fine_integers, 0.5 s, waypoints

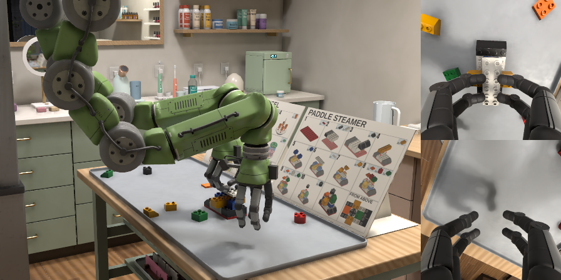R 419 -302 899, 0 0 -100, 81 59 0, 42, tips 18 -29 146, 18 29 146, -18 29 147, -18 -29 146. L 493 -61 891, 0 0 -100, 100 4 0, 17, tips 19 17 130, 18 -16 131, -18 -17 131, -18 18 131. Base. Camera -249 -1289 1348, 48 85 -21, 87 -49 0
41853,-30223,89851,-14293,-27972,65,4249,1839,-2916,14621,1842,2932,14607,-1842,2892,14659,-1842,-2910,14639,49264,-6097,89091,-21768,-22626,-16,1679,1852,1728,13033,1842,-1551,13085,-1842,-1672,13122,-1842,1832,13121,0,0,0

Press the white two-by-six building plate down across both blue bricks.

41833,-30107,89897,-14296,-27978,80,4237,1839,-2970,14613,1842,2975,14604,-1842,2841,14623,-1842,-2793,14581,49199,-6376,88988,-21887,-22594,27,318,1855,1039,12646,1842,-254,12387,-1842,-287,12413,-1842,222,12308,11,53,1
